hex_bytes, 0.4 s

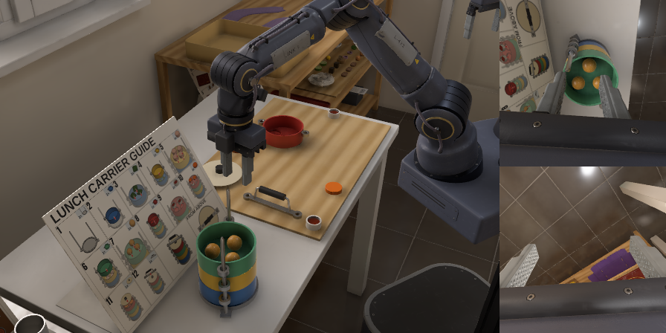R 711 640 1624, 0 100 0, -88 0 -48, 110. L -32 653 898, -1 100 0, 79 1 -61, 39. Base. Camera 918, -1 58 82, 100 1 0

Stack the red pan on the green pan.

7FF7FA802800800800000C165E28A37EB801B6FA42800800800
